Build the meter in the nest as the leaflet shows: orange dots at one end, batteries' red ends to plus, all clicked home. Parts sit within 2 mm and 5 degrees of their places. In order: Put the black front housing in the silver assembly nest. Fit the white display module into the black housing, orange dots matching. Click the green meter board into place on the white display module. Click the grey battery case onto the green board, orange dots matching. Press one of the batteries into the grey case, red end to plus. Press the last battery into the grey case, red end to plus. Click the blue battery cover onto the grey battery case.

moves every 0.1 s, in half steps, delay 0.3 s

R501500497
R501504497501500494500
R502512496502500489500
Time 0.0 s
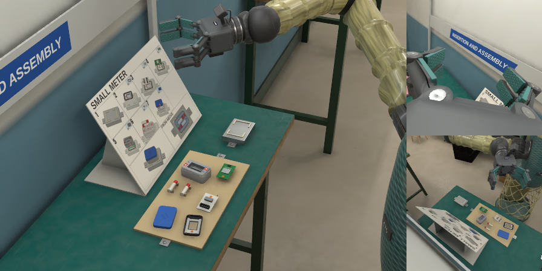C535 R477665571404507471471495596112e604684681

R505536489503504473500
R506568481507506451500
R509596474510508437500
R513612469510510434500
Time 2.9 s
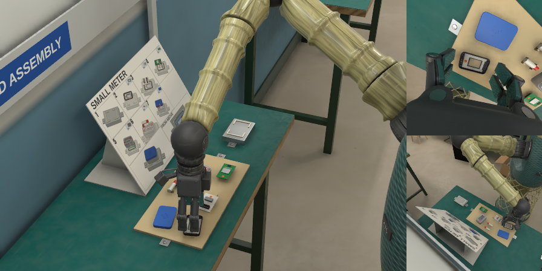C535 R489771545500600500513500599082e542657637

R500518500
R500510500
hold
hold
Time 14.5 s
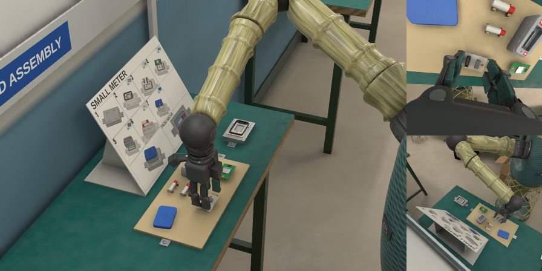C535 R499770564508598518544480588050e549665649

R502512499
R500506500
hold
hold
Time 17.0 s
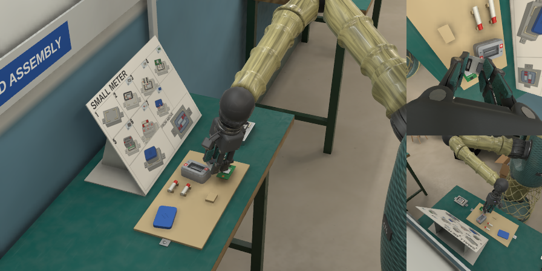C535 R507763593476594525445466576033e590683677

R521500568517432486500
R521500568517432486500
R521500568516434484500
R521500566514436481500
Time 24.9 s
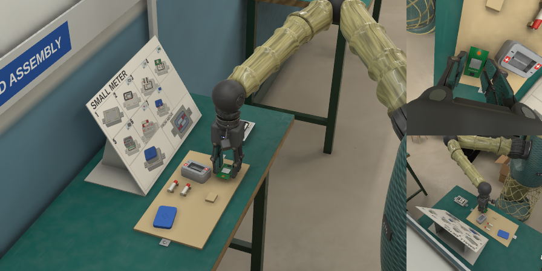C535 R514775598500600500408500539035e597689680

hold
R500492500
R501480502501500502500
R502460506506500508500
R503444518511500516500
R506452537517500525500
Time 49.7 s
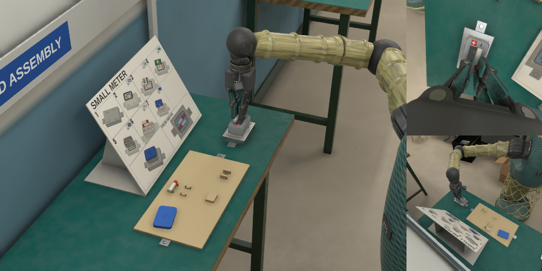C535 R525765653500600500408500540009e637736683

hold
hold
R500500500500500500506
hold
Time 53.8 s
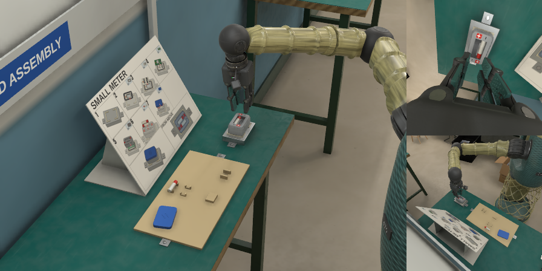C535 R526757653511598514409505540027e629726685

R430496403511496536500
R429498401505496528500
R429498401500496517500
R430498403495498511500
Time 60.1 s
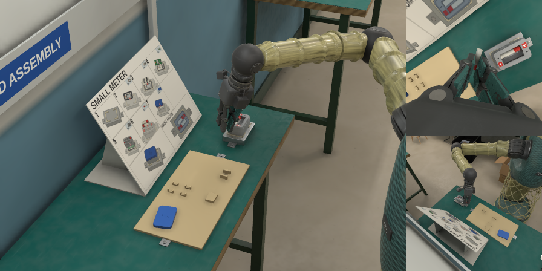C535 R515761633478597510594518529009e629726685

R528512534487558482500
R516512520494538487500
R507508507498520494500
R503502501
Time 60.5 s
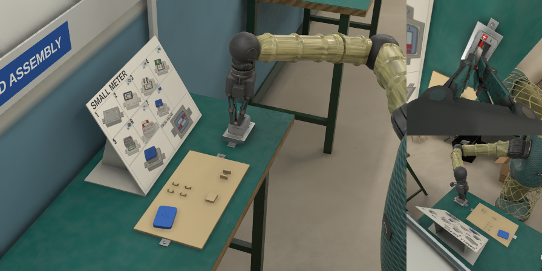C535 R524762644497600501595503469009e635733683

hold
hold
hold
hold
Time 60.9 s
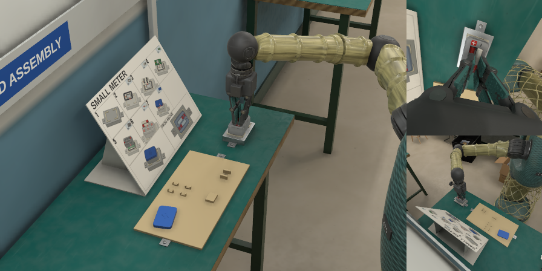C535 R525764645500600500592500461009e635733683

hold
R499498496
hold
hold
R500500500
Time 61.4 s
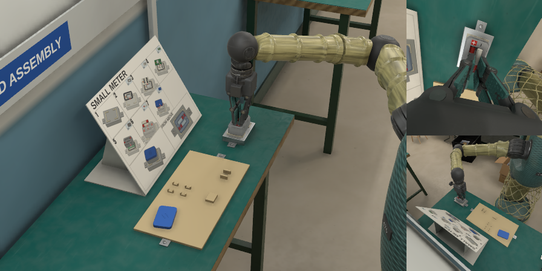C535 R525764645500600500592500461009e635733683

hold
hold
R501502497
R501504497
R500506500
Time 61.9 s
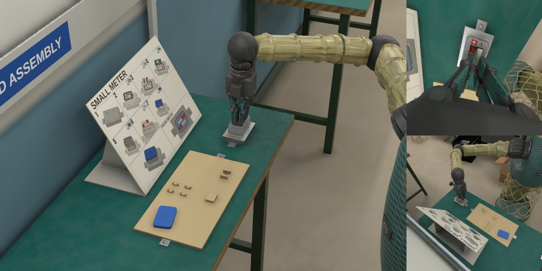C535 R525764645500600500592500461009e635733683

R500506500
R500506500
R501504497
R501502497
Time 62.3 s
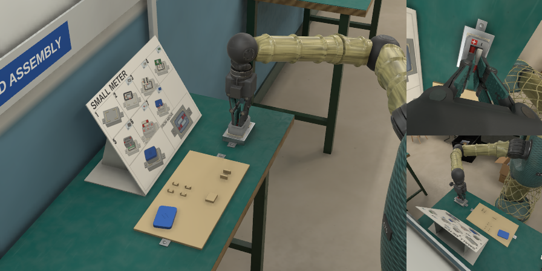C535 R525765645500600500592500461009e635733683

hold
hold
hold
R500500500500502500510
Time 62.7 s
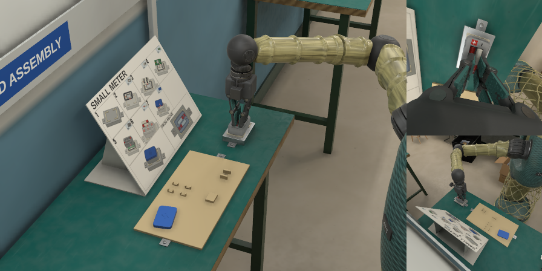C535 R525766645500600500592500461009e635733683

R500500500500502500506
R500500500500500500500
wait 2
R501494497
R501488497
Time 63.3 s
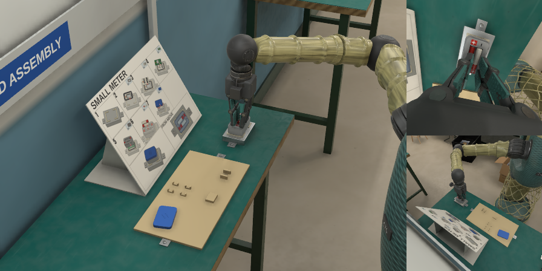C535 R525766645500600500592500460015e635733683

R499480498496500505500
R496478498490500510485
R494486495486500515500
R491496494483500517500
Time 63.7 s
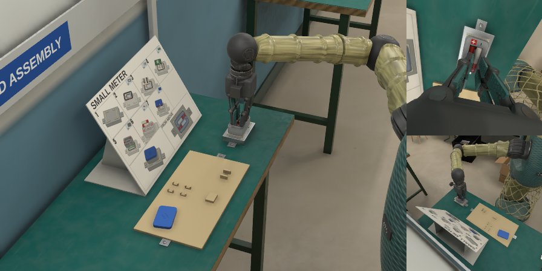C535 R525763645499600499592501460015e636733683

R492504496486500515500
R498510497493500507500
R501514497
R499516498
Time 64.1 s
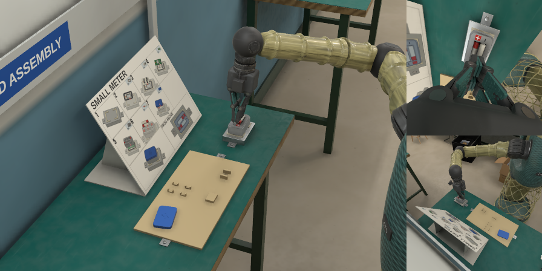C535 R523762644488599488591507460000e640741681

R501522497
R500532500
R500536500
R497540502
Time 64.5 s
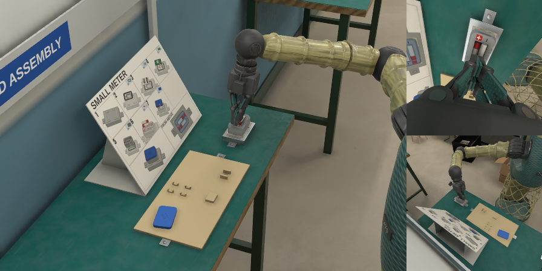C535 R523765644487598488591507460000e641742681

R497542502
R497540502
R497530502
R497518502
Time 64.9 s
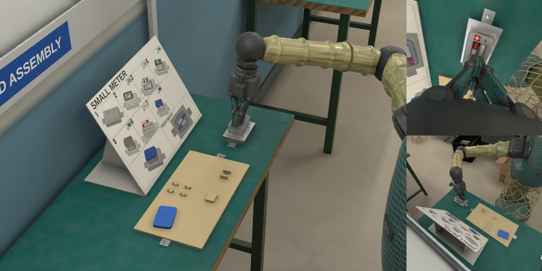C535 R524766644487599489591507460000e641741681

R497504502
R498490501495500503516
R498476501
R499464498499500503526
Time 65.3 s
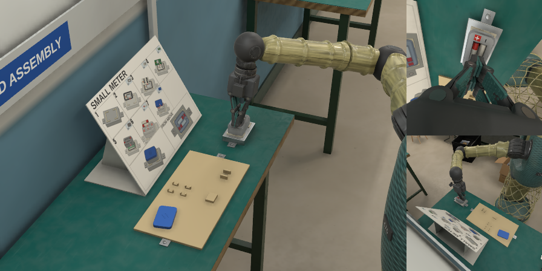C535 R523766644488599488591506460000e641741681

R501466497
R499476496
R501488497
hold
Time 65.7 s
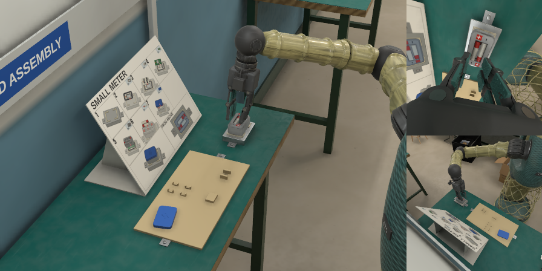C535 R523760644487598487591507459027e640741681

hold
R500500500
R499498498500500500507
R498494497
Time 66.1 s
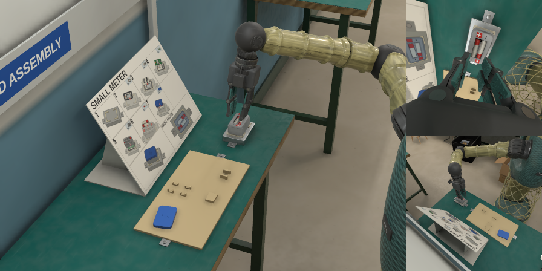C535 R523758644487598487591507459027e640740681

R497492492501500502514
R488492476505498507500
R478494457507498514520
R463496433512498521500
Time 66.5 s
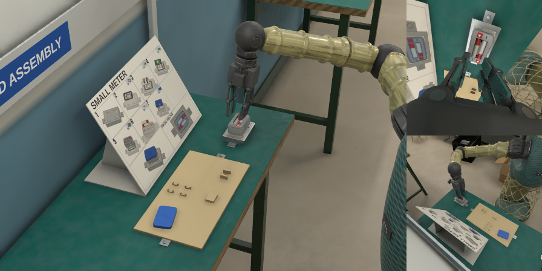C535 R523758644486598487591508459028e640740682

R451498412515496526507
R444498402515496529500
R445498399515496529506
R451498408513496518500
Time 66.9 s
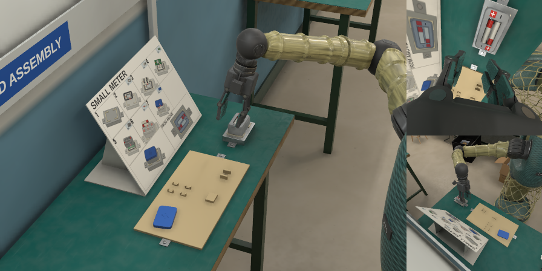C535 R517757633475597494590521462051e637736683

R454500415508496509500
R455500421505496504503
R458498422506496501500
R458498422504494499500
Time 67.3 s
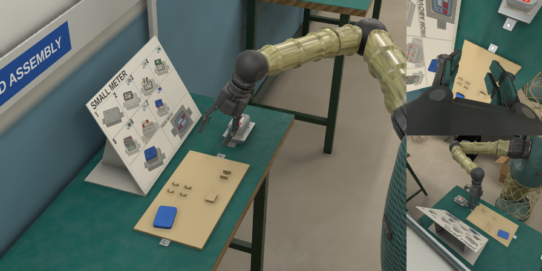C535 R503757611460591504586539468062e618713685

R454500420505494497500
R453500418504496495500
R454502415503496491500
R455506414500494483500
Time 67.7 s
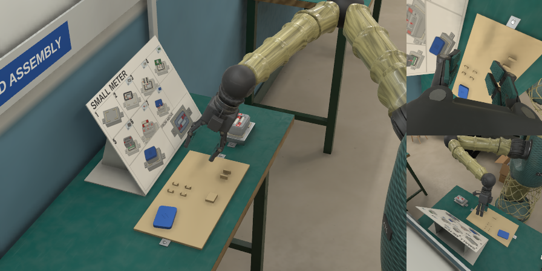C535 R494757594460592507588540473065e595688679

R453516411497494478500e380438422
R449536406495494472500e374456412
R448552404493494466500e371476405
R452556409493494466500e380498408
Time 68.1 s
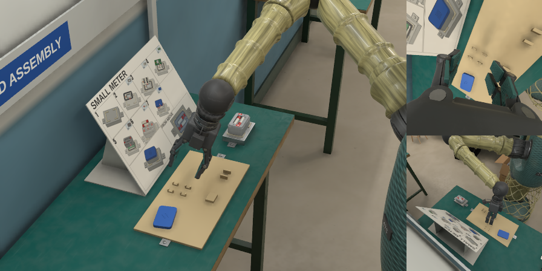C535 R484759575471596506593529477065e569669664

R460548425494494470500e402510422
R476532451496496481500e439504447
R490516478496498491500e472496471
R497504492
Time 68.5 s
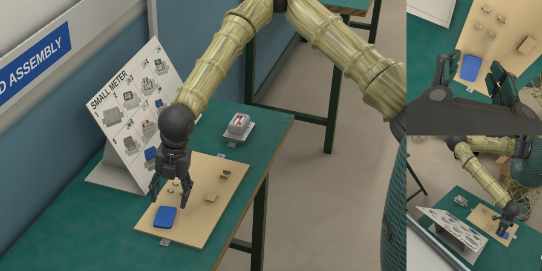C535 R474770556496600502598505480065e543667644

hold
R500500500
hold
hold
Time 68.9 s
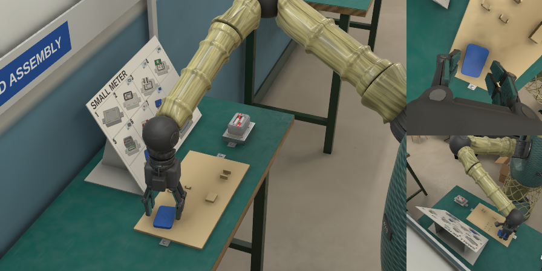C535 R472772553500600500598500481065e539666640

hold
R501500502
hold
hold
hold
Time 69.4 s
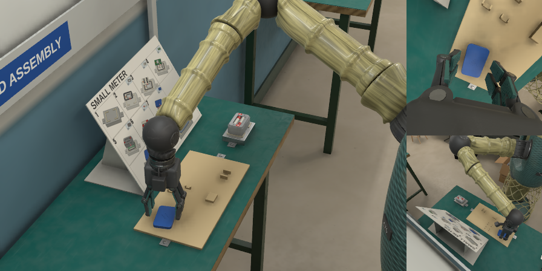C535 R472772553500600500598500481065e539666640

R499508498502500499494
R500516500
R500520500500500500500
R500520500
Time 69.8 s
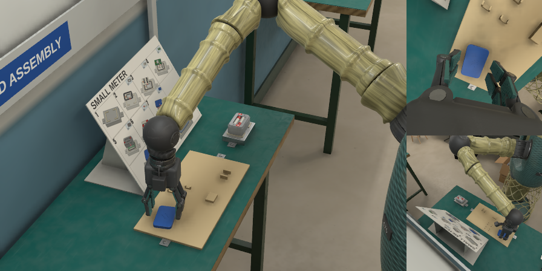C535 R472773553500600500598500481064e539666640

R500512500
R499506498
hold
R502500499500500500478
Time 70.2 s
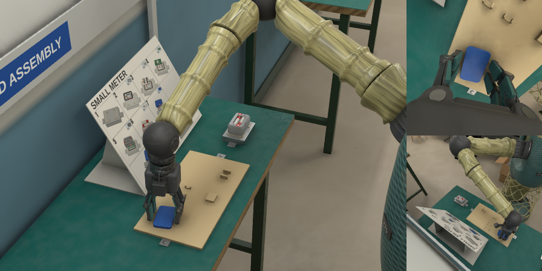C535 R472777553500600500598500481059e538668640

hold
hold
hold
hold
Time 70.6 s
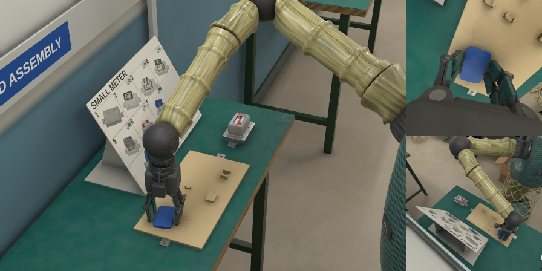C535 R472777553500600500598500481048e538668639

hold
R500490500
R502478503501500502500
R511458519503502508500
R522442538505504514500
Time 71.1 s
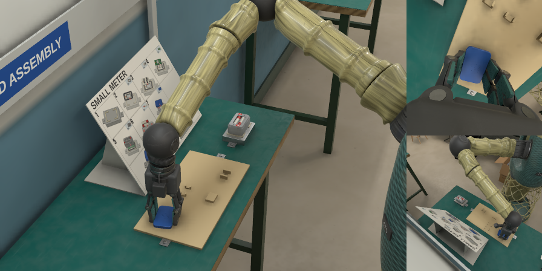C535 R472777553500600500598500481048e538668640

R534434564506504520500
R543436582510504525500e602490577
R548452591509506528500
R551472594509506528500
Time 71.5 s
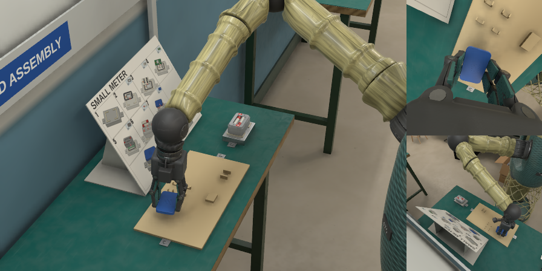C535 R476765562490599503597510479048e550662648

R549486592509506523500
R549496592507506517500
R548500591504506509500
R548500591501506504500
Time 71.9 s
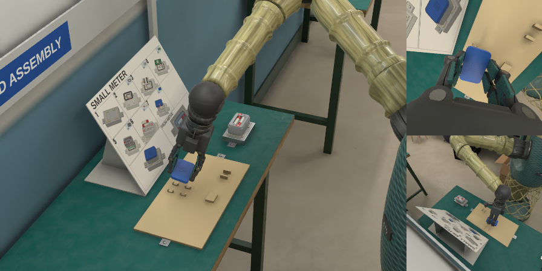C535 R487758582470595510592531477048e575668667

R548502586500506500500
R545502583500506500500
R545500583501506497500
R545502583499506496500
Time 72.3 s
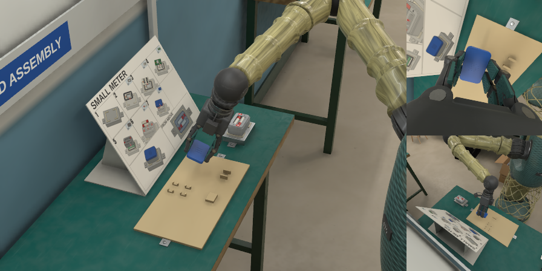C535 R498758601466593511589536473048e600689681

R546502585496506491500e583620508
R550502590495506482500
R554502599492506474500
R554504596489506471500
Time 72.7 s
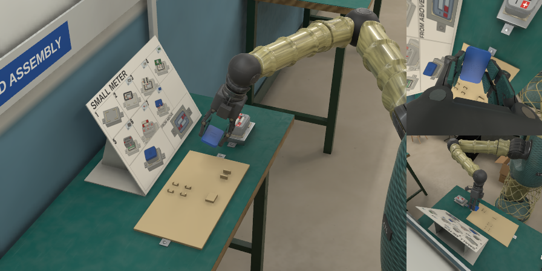C535 R507758619468594510589533469048e620717685

R551512591491506470500
R544522581492506471500
R537528564493504476500
R525522539497504485500
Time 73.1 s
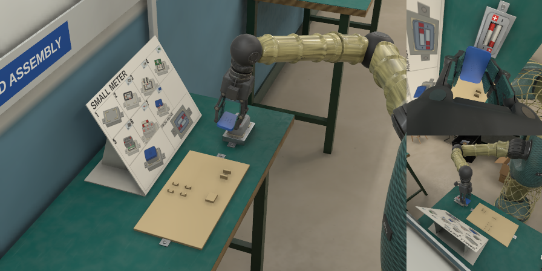C535 R519759640488599503592513463048e632733684

R510514518500502493500
R503504505
R502500499501500497500
hold
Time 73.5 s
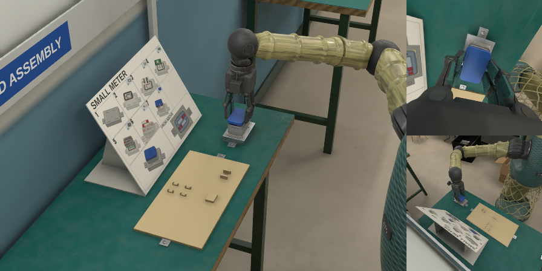C535 R525764650499600500592501460048e636737683

hold
hold
hold
R499498498
